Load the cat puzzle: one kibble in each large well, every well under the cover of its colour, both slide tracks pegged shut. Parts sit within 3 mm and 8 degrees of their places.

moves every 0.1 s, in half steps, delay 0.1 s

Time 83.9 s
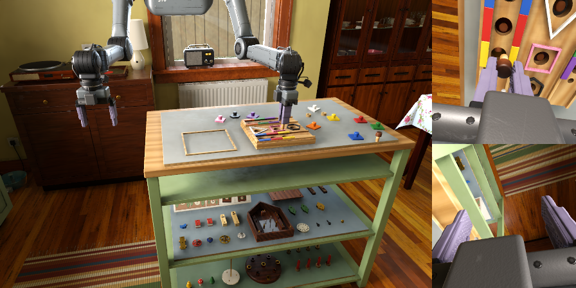C527 R398600489500600500400500492094e396550580 L565609513499600501480499598020e534553596

L500522500
hold
hold
hold
L506508502
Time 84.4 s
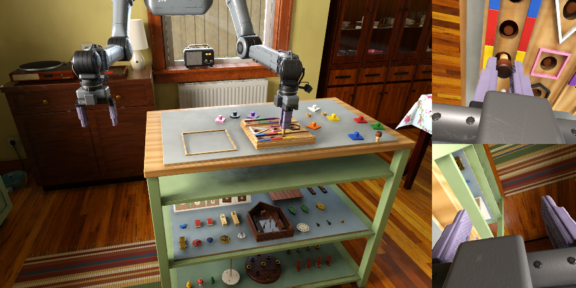C527 R398600489500600500400500492094e396550580 L566613512499600500480500598020e537551595

L513514500
L511516500
L503514499
L500510500
L500506500
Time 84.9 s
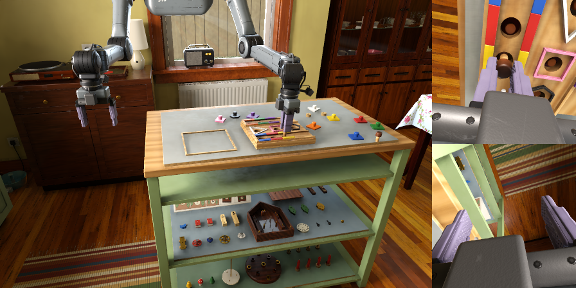C527 R398600489500600500400500492094e396550580 L567617512499600500480500598020e539551595

L504502501
L505502504
L507502505
L507502503
L507502503
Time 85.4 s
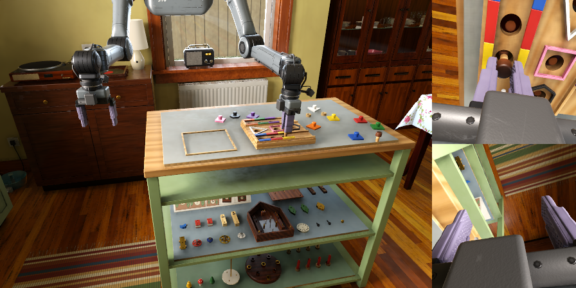C527 R398600489500600500400500492094e396550580 L568617513499600500480500598020e539551595

L507502505
L507502505
L506502502
L504498501
L502492501
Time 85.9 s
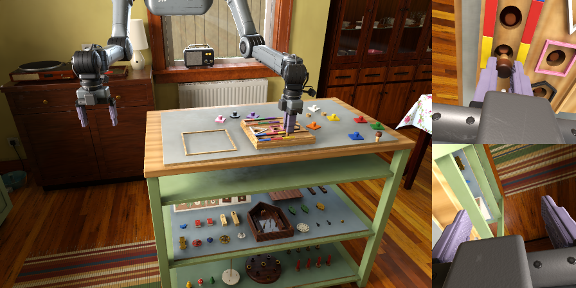C527 R398600489500600500400500492094e396550580 L570617513499600500480500598020e540551595

L500490500
L496488499
L481484493
L466484489
L473490492
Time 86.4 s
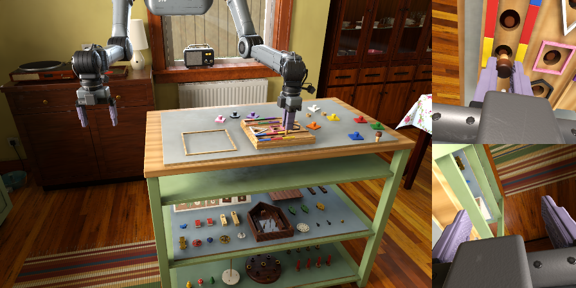C527 R398600489500600500400500492094e396550580 L568614513499600500480500598020e539551595

L490496498
hold
L500500500
L502502501
L518512504
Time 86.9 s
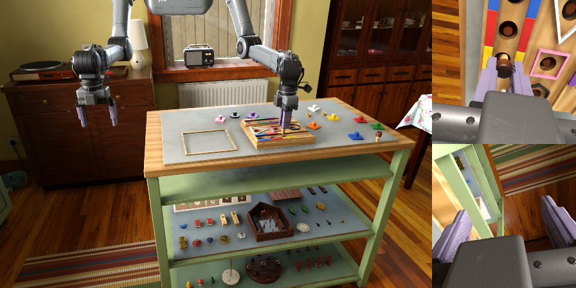C527 R398600489500600500400500492094e396550580 L565613512499600500480500598020e537552595

L531522508
L526522505
L510516502
L498512499
hold
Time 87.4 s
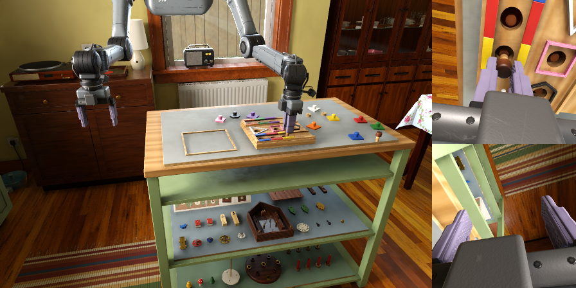C527 R398600489500600500400500492094e396550580 L570618513499600500480500598020e540551595

L500502500
L498502499
hold
L496500500
L494500500
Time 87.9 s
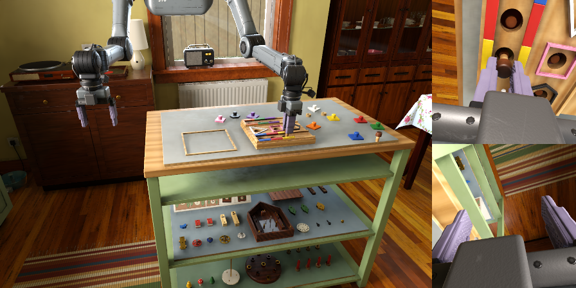C527 R398600489500600500400500492094e396550580 L570618513499600500480500598020e540550595

hold
L498498499
L498494499
L500490500
L498488499
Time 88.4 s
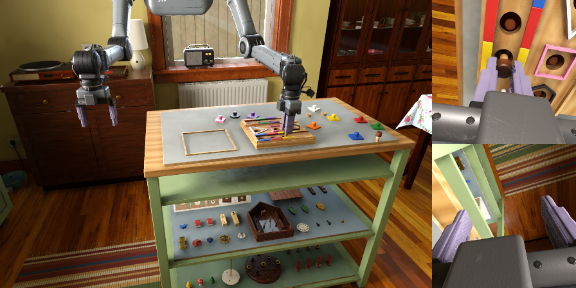C527 R398600489500600500400500492094e396550580 L569617513499600500480500598020e540551595

L486482497
L476476495
L482484496
hold
hold
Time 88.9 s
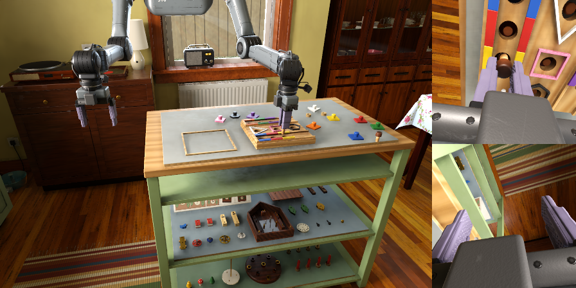C527 R398600489500600500400500492094e396550580 L565613512499600500480500598020e537552595

hold
L492476499
L480458497
L453474489
L433502485
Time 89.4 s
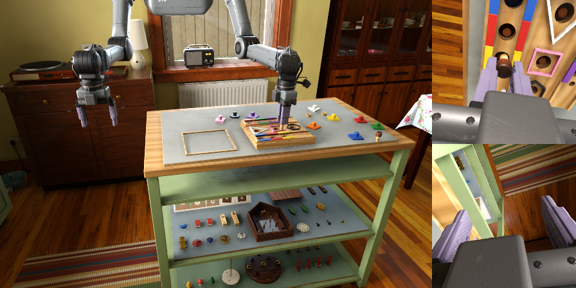C527 R398600489500600500400500492094e396550580 L562608511499600500480500598020e535552595

L448524491
L480534497
L500524500
hold
hold
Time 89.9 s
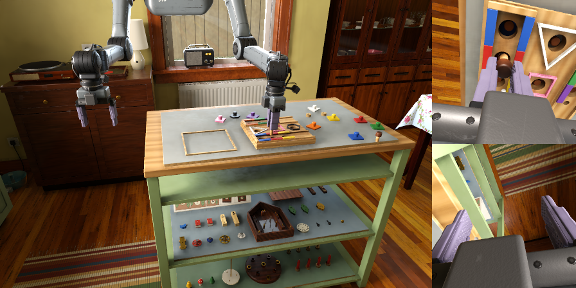C527 R398600489500600500400500492094e396550580 L554613510499600500480499598020e532553595

L500500500
L502502501
L516512504
L527522508
L523522507
L507518503
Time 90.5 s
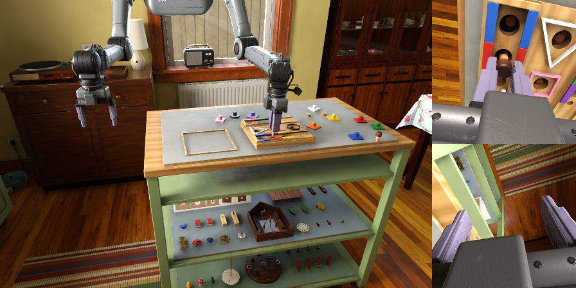C527 R398600489500600500400500492094e396550580 L557615511499600500480500598020e534552595

L500510500
L500506500
hold
L498502499
L496500499
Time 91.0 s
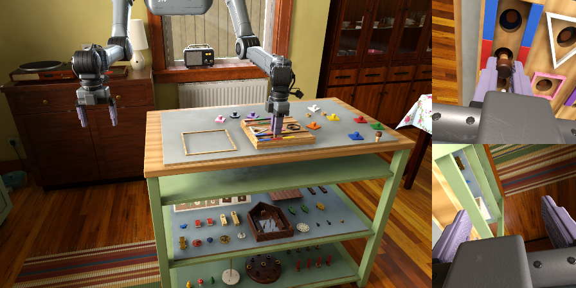C527 R398600489500600500400500492094e396550580 L558618511499600500480500598020e535552595

L496500499
L496502499
L498500499
L498496499
L498494499
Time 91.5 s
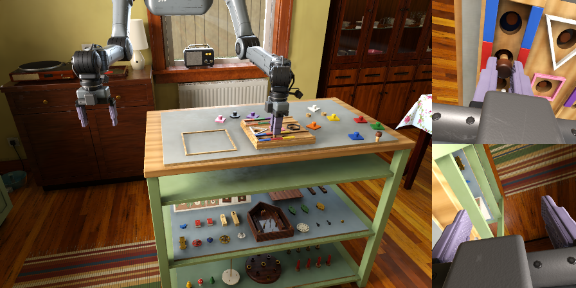C527 R398600489500600500400500492094e396550580 L557618511499600500480500598020e535552595

L500490500
L498488499
L486482497
L476478495
L482484496
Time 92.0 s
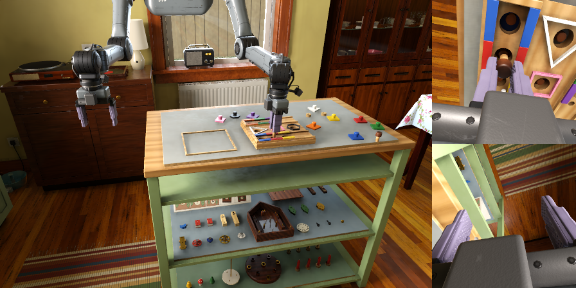C527 R398600489500600500400500492094e396550580 L556615510499600500480500598020e534552595

hold
hold
L500500500
L498496499
L494478500
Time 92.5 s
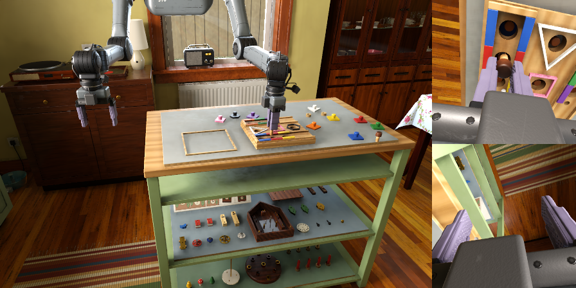C527 R398600489500600500400500492094e396550580 L553613510499600500480500598020e532553595

L482462497
L453476489
L431502485
L448524491
L480534497
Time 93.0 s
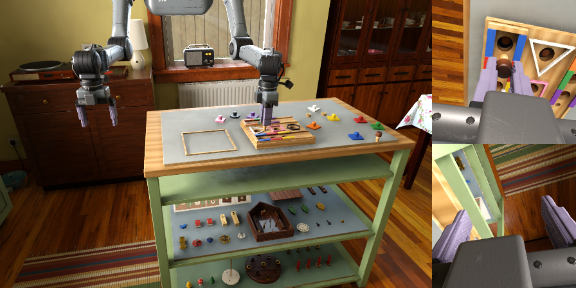C527 R398600489500600500400500492094e396550580 L544608508499600500480500598020e527553594

L500524500
hold
hold
hold
L506512502
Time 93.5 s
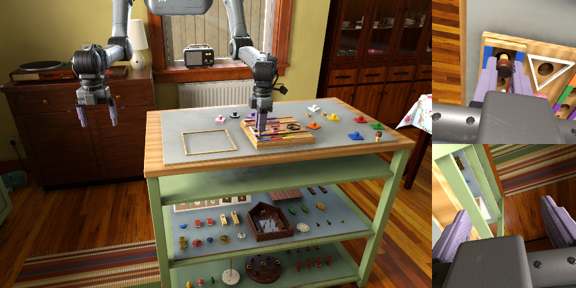C527 R398600489500600500400500492094e396550580 L542613507499600500480500598020e528553594

L511522504
L509524505
L503518503
L500512500
hold
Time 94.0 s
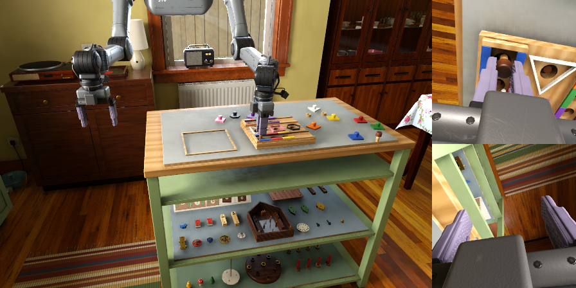C527 R398600489500600500400500492094e396550580 L543618508499600500480500598020e530553595

L503502499
L504502500
hold
L504502500
L504502500
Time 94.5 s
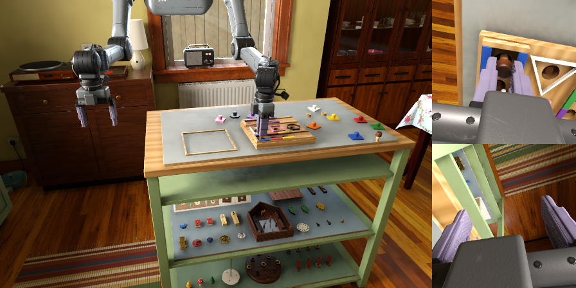C527 R398600489500600500400500492094e396550580 L544618508499600500480500598020e530553595

L504500500
L504498501
L502494501
L500490500
L496486499
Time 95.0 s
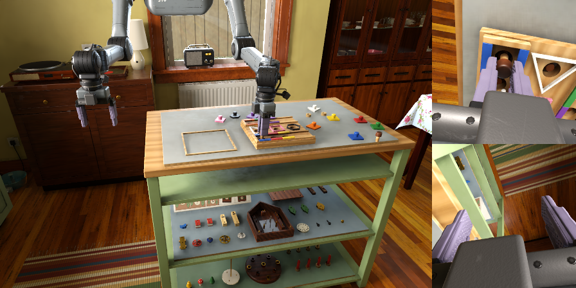C527 R398600489500600500400500492094e396550580 L545618508499600500480500598020e530553595

L488482498
L480478497
L486484497
hold
hold
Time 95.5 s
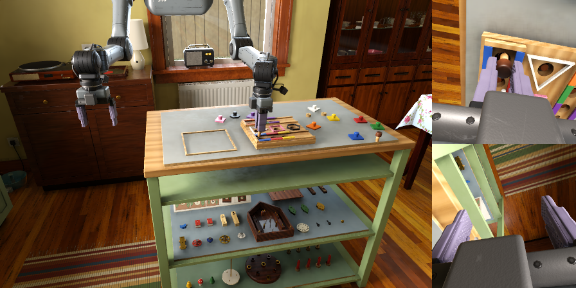C527 R398600489500600500400500492094e396550580 L542613507499600500480500598020e528553594

L504478506
L512458519
L533464549
L552480577
L562492592
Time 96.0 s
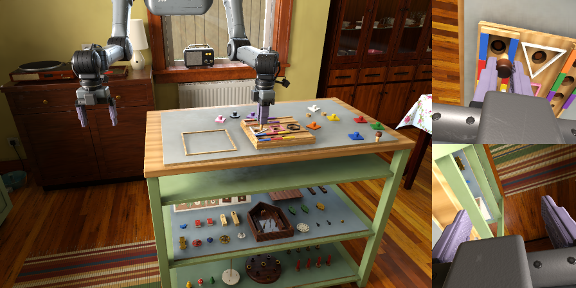C527 R398600489500600500400500492094e396550580 L545607512499600500480500598020e525555598

L562498592
L560500591
L562502592
L562502592
L560500589e486512537
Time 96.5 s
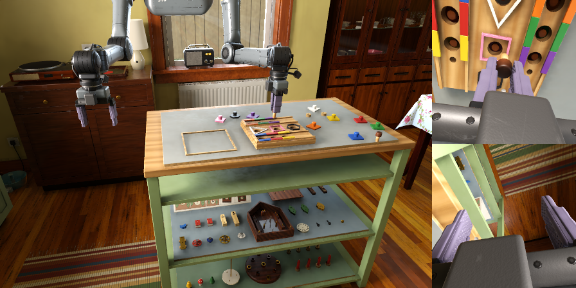C527 R398600489500600500400500492094e396550580 L562606537499600500480500598020e519562612

L560500589
L560500589
L560500589
L560502589
L560506589
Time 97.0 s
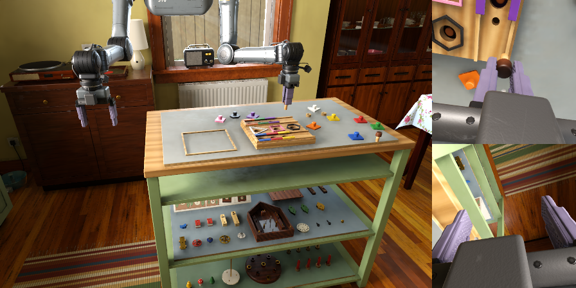C527 R398600489500600500400500492094e396550580 L579606562499600500480500598020e515564619

L557514586
L542542563
L524568537
L513566518
L504548506
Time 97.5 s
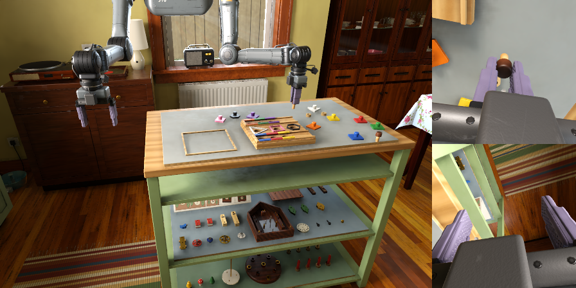C527 R398600489500600500400500492094e396550580 L591612580499600500480500598020e518565626

L501524498
L498508499
hold
hold
L501506498502500490500
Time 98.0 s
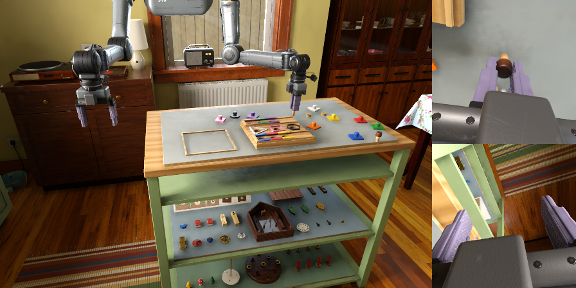C527 R398600489500600500400500492094e396550580 L592621582499600500480500598020e520565630

L501512498504500484500
L499510502502500488500
L500504500
hold
hold
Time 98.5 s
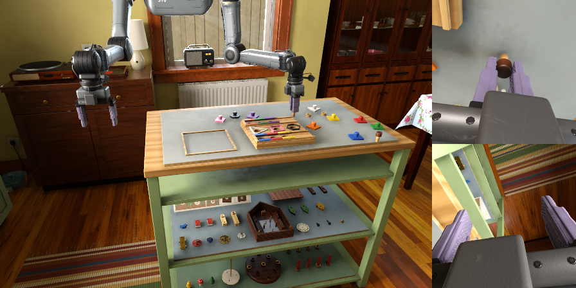C527 R398600489500600500400500492094e396550580 L592623582508600502480500598020e523565639

L500500500500500500514
hold
hold
hold
hold
hold
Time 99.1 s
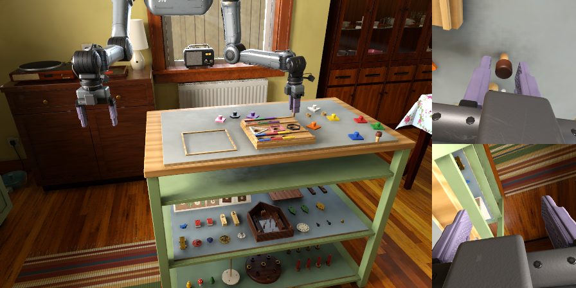C527 R398600489500600500400500492094e396550580 L592623582508600502480500598034e523565639

L501496498500500500495
L503478493499496502500
L508460484499488502500
L521462457499478504500
L532474431499470504500
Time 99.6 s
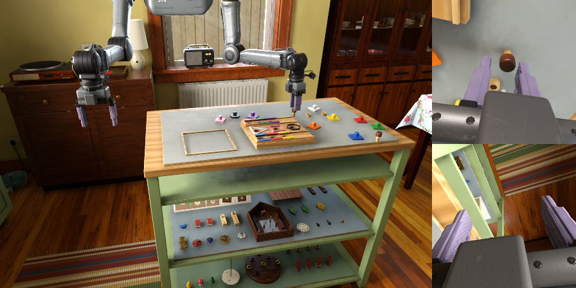C527 R398600489500600500400500492094e396550580 L593618580507600501476500597030e522565635

L542486417499466504500
L542496417498464506500
L539504419496466505500
L536510422497468503500
L528518444499474502500
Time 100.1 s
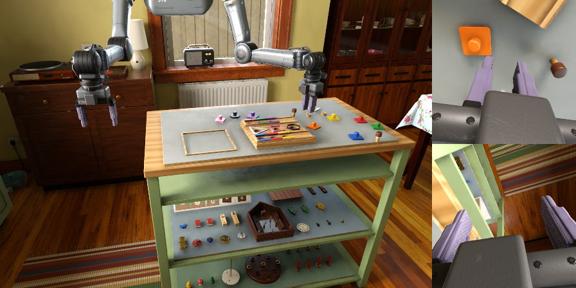C527 R398600489500600500400500492094e396550580 L603615559501600501447500585029e538561619

L516522470499484502500
L504516489497492501500
L500506496
hold
hold
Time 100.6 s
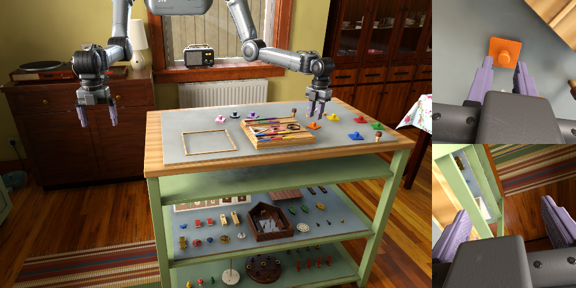C527 R398600489500600500400500492094e396550580 L607619550500600500436500577029e544558614

L502512501
L502526501
L500530500
L497528501
L500522500
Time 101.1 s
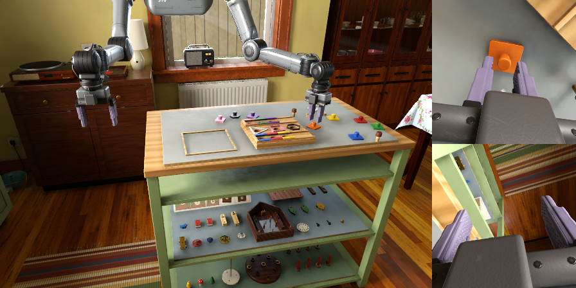C527 R398600489500600500400500492094e396550580 L607624550500600500436500577029e546557614

L500516500
L500508500
L500502500
hold
L501500498500500500485
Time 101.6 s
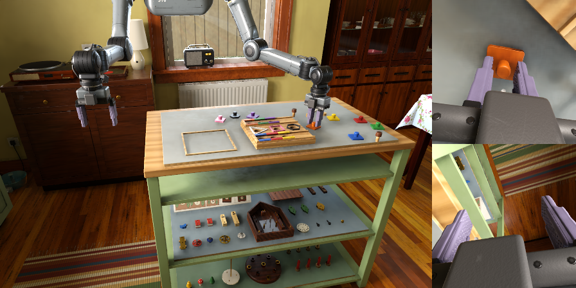C527 R398600489500600500400500492094e396550580 L607627551500600500436500577029e547557615

hold
hold
hold
hold
hold
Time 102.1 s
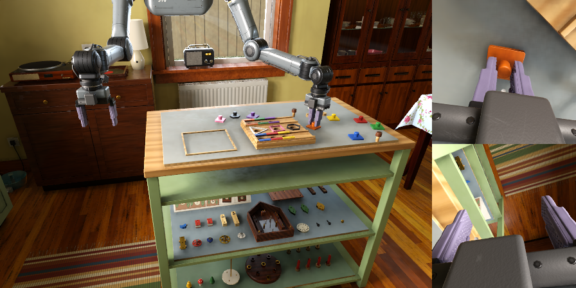C527 R398600489500600500400500492094e396550580 L607627550500600500436500577018e547557615

hold
hold
L500500500500500500496
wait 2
L500474500
L500450500500498500500
L497442501500492500500
L493446502499484502500
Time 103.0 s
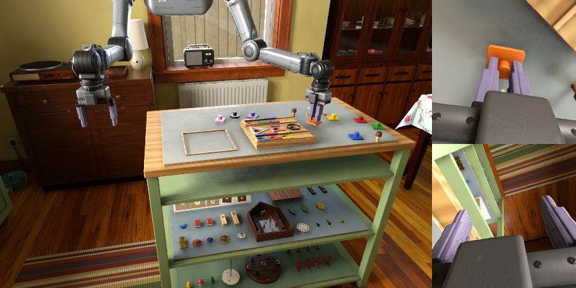C527 R398600489500600500400500492094e396550580 L607620550500600500435500576017e545558614

L482458502497476501500
L470470501497468501500
L460482504497464501500
L458488503497464501500
L457494505497464503500
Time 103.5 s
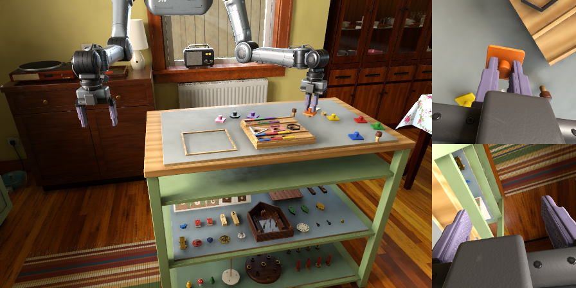C527 R398600489500600500400500492094e396550580 L600611551500600497417502556017e537560615

L456496505495464502500
L456498505496464500500
L456500505497464501500
L458502503497466503500
L458502503495466502500
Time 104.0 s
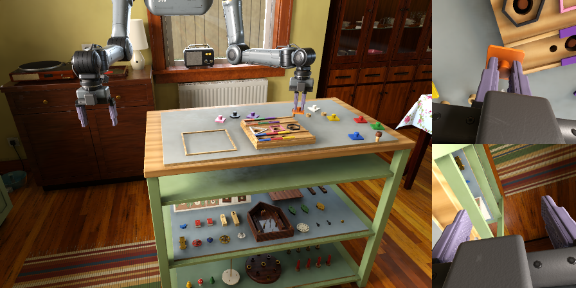C527 R398600489500600500400500492094e396550580 L588610552500600493403502524017e527563621

L457504505496464500500
L456508505497464501500
L458512503497464503500
L464518504495466502500
L478526502497476501500
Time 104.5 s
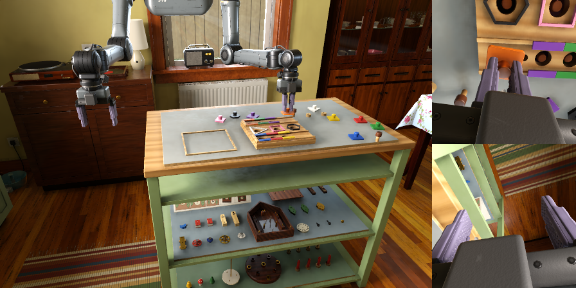C527 R398600489500600500400500492094e396550580 L576612553501599489400500490017e519565628

L489530500500486500500
L498520499500494500500
hold
hold
hold
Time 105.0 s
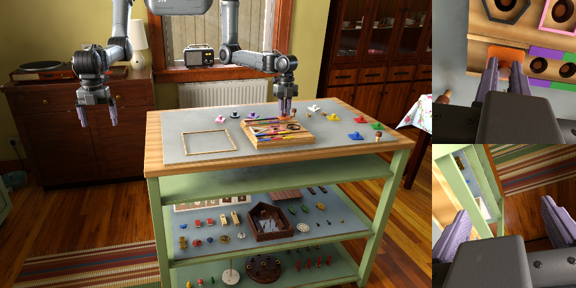C527 R398600489500600500400500492094e396550580 L574617554502599489402500481017e517565631

L500506500
L500514500
L499512502
L499506504
L499504504
L500504500504500501500
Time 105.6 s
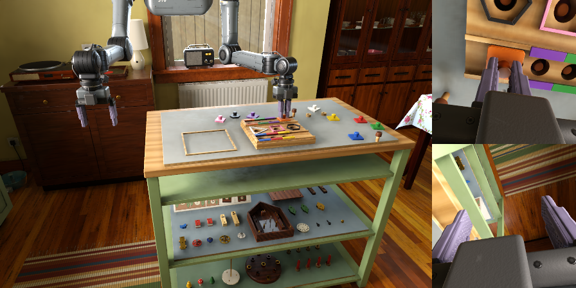C527 R398600489500600500400500492094e396550580 L574620554502599489402500481017e517565631

L501506498514500503500
L501506496522500504500
L501504496516500502500
L501500498
hold
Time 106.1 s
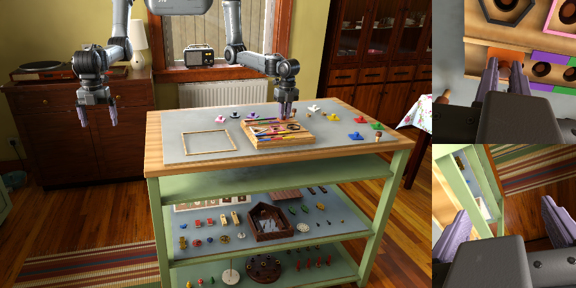C527 R398600489500600500400500492094e396550580 L574621554500600499402500481017e524565629

L500500500
L500500500500500500510
L500500500500500500504
L496500499
L482500497
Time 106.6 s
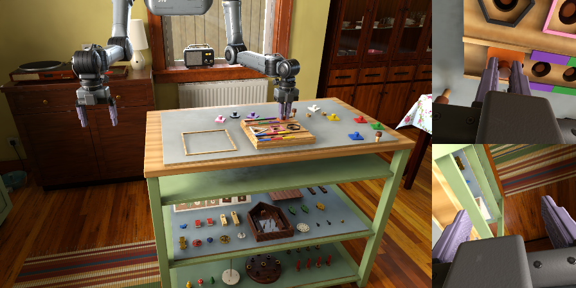C527 R398600489500600500400500492094e396550580 L574621554500600500402500481023e524565629

L462500494
L442500489
L428500486
L425500484
L425500484
